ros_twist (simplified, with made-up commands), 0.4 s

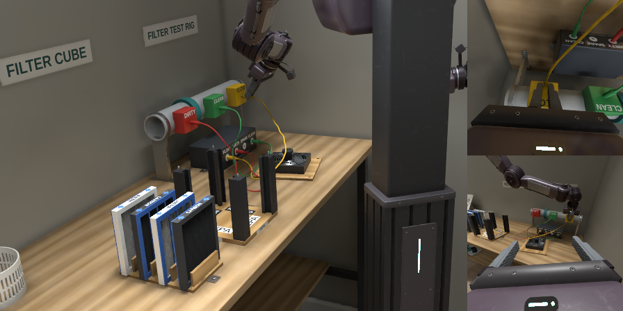R 324 -210 1045, 33 94 -7, 93 -32 17, 110. L 679 188 982, 36 46 -81, -79 62 0, 11. Base. Camera -1189 544 1425, 93 -14 -33, -18 -98 -8

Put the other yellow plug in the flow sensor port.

right_twist: {linear: {x: -0.001, y: 0.000, z: 0.000}, angular: {x: 0.00, y: 0.00, z: 0.00}}
right_gripper: {position: 0.110}
left_twist: {linear: {x: 0.025, y: 0.031, z: 0.003}, angular: {x: 0.04, y: -0.02, z: -0.01}}
left_gripper: {position: 0.000}
cmd_vel: {linear: {x: 0.000, y: 0.000}, angular: {z: -0.002}}
